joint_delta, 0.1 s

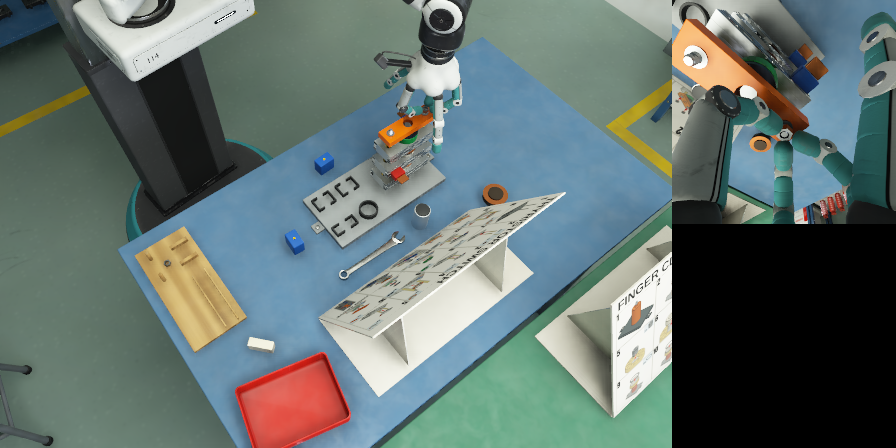R joints -28 41 80 0 59 -47, 616 295 200, 0 0 -100, 26 97 0, 15, tips 0 -16 132, 94 -31 143, 9 12 132, -10 12 133, -92 -30 144. Torso joints 723. Base. Camera 1035 -325 1025, -36 33 -87, 67 74 0

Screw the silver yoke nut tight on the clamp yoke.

R500501499499500339501t500500500i510496493m500500500r499501500l489497493 B500500500
